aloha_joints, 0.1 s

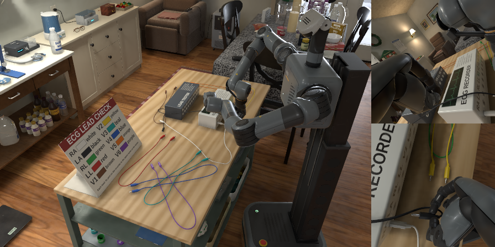R joints 43 93 -80 130 -118 56 14, 343 -261 48, 50 37 -78, -54 -57 -62, 0, tips 16 34 107, 25 54 109, 6 45 63, -14 43 57. L joints 69 31 -85 103 62 -11 10, 464 -225 177, 3 -48 -87, -8 87 -48, 0, tips 16 -42 122, 24 -52 125, 6 -51 124, -13 -52 121. Torso joints 702. Base. Camera 565 1322 1129, 2 -82 -57, -100 -2 0
[1.198, 0.545, -1.478, 1.797, 1.078, -0.200, 0.179, 0.00, 0.016, -0.042, 0.122, 0.024, -0.052, 0.125, 0.006, -0.051, 0.124, -0.013, -0.052, 0.121, 0.751, 1.625, -1.392, 2.269, -2.055, 0.983, 0.249, 0.00, 0.016, 0.034, 0.107, 0.025, 0.054, 0.109, 0.006, 0.045, 0.063, -0.014, 0.043, 0.057, 0.702, 0.000, 0.000, 0.000]

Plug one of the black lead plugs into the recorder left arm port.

[1.369, 0.402, -1.700, 1.640, 1.295, 0.048, 0.076, 0.00, 0.016, -0.042, 0.121, 0.024, -0.050, 0.124, 0.006, -0.051, 0.124, -0.013, -0.052, 0.121, 0.748, 1.630, -1.392, 2.265, -2.054, 0.972, 0.245, 0.00, 0.021, 0.049, 0.100, 0.024, 0.040, 0.099, 0.006, 0.045, 0.064, -0.014, 0.043, 0.057, 0.702, 0.000, 0.000, 0.000]
